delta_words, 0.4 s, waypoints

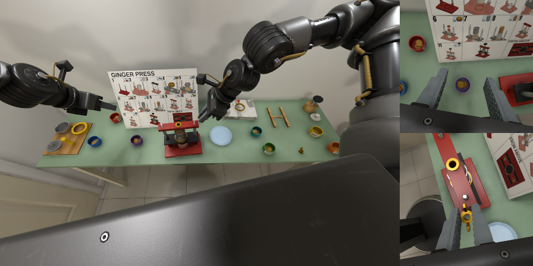R 9 406 321, -49 87 3, 6 0 100, 17. L -352 371 345, 11 85 52, 98 0 -22, 53. Base. Camera 648, 0 85 52, 100 0 0

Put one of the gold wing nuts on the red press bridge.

R left 4 close 9 L right 1 B500500500
